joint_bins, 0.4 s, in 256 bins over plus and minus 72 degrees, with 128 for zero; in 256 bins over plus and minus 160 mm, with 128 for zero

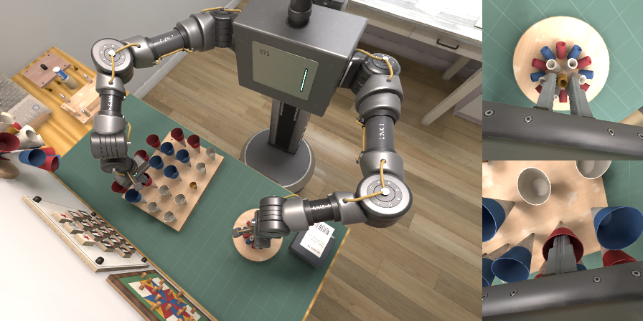R joints 107 25 -128 71 -65 24 -125, 633 -321 123, 0 0 -100, 99 -16 0, 0. L joints 95 21 -107 85 -68 6 92, 589 150 84, 6 -12 -99, -89 -45 0, 21. Torso joints 714. Base. Camera 665 190 925, -32 -25 -91, -49 87 -7

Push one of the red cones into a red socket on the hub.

127 128 128 127 128 128 128 28 128 128 128 127 128 128 128 35 128 128 128 128
